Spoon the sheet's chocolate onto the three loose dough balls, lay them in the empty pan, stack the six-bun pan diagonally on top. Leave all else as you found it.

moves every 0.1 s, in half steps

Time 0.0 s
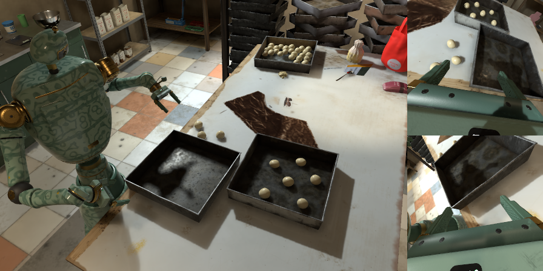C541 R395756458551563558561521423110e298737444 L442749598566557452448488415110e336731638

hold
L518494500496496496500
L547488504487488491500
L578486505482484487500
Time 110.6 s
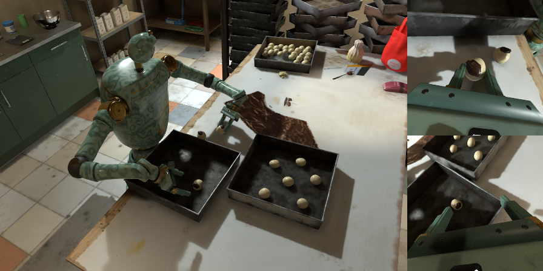C541 R465758466569568523530501405110e355727467 L508788592446571454435500576042e492754674

hold
hold
L488468485496502504500
L472438466493502510500
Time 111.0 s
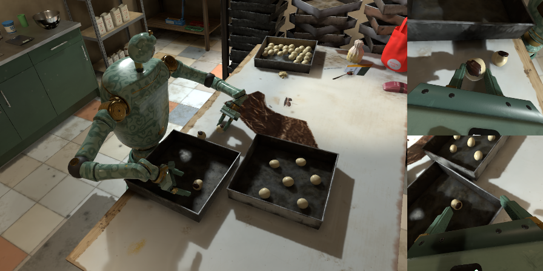C541 R465758467569568523530501405110e355727467 L506784590444569453436500577042e493753674

L454430441492502512500
L441438421492502512500e512506454
L434448409492502512500e508516439
L432462403494500508500e505518433
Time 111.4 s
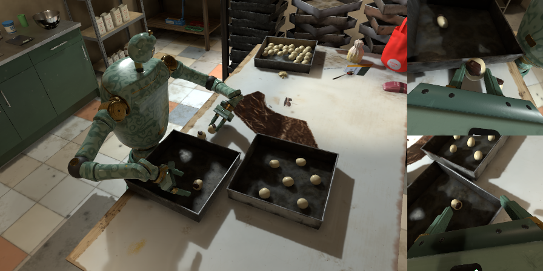C541 R465758466569568523530501405110e355727467 L494772572438561451437499578042e496754665

L429476402497496505500e500520428
L428484399499494502500e494520423
L430498398501492498500e488522420
L432510399504490497500e483522418
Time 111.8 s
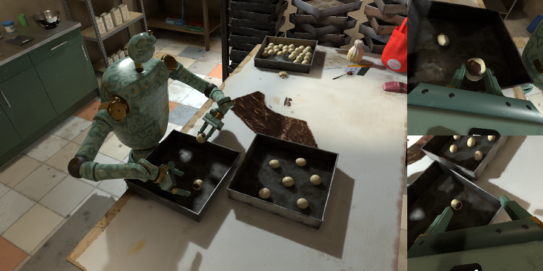C541 R465758467569568523530501405110e355727467 L479770551440561449434498575042e495758648

L433522402505488494500e477522417
L435530402504488491500e472518419
L438540404505486489500e463518421
L446552412507484490500e458520427
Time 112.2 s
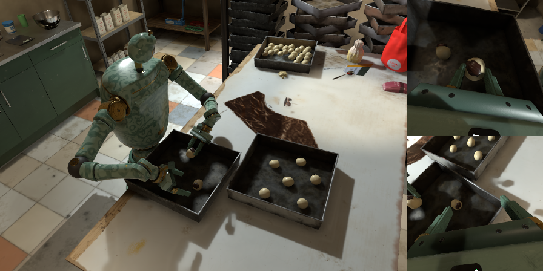C541 R465758466569568523530501405110e355727467 L465777530448567447427498569042e489761630

L459564435507486490500
L473574460504488491500
L488578483
L497576496
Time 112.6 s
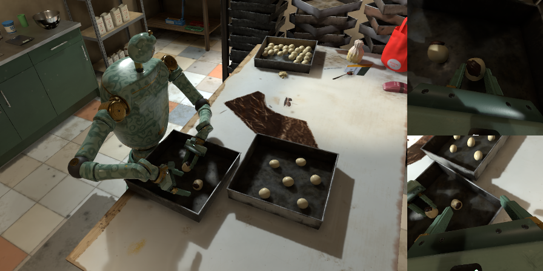C541 R465758466569568523530501405110e355727467 L460792522455570446423500564042e481766623

L502560501
L501540503
L501520503
L501508503501500498531
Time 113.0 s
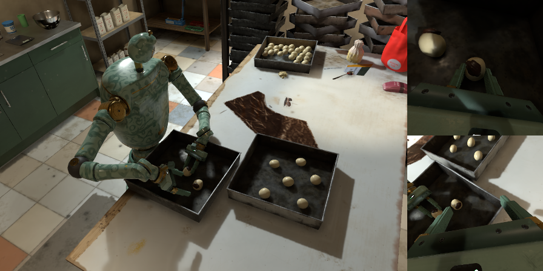C541 R465758466569568523530501405110e355727467 L460800522455570445423500564042e478769624

hold
L500500500
hold
L499494502
